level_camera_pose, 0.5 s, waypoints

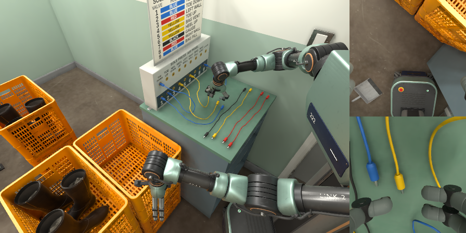R 231 764 890, 10 95 30, -85 -7 52, 31, tips 0 -25 130, 12 23 131, -12 23 131. L -67 768 310, 0 100 0, 6 0 100, 126, tips 0 75 145, 12 -74 147, -12 -74 147. Base. Camera 823, -1 72 69, 100 2 0
R558691473510595530415493552031t500500500i500500500m500500500 L483692327500600500506500600126t500500500i500500500m500500500 B500500500

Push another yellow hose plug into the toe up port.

R560695473517596524409505542019t500507500i500494500m500495500
